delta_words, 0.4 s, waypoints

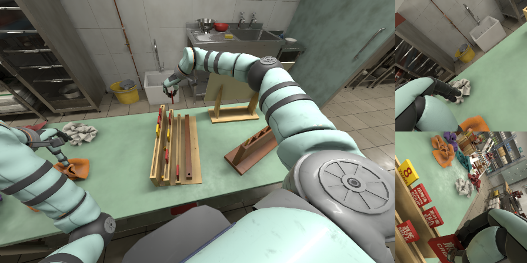R -112 391 557, -4 97 22, -98 1 -20, 3, tips 13 31 104, 20 47 105, 5 47 105. L -389 367 215, 0 100 0, 48 0 -88, 81, tips 13 10 103, 18 -89 104, 3 -90 105. Base. Head -29 46. Camera 605, 3 77 64, 100 -4 0

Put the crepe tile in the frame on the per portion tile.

R right 77 up 63 near 51 tipnear 1 ccw 24 tipleft 1 close 3t501512496i499494497m500494497 L right 0 tipaway 0 B500500500
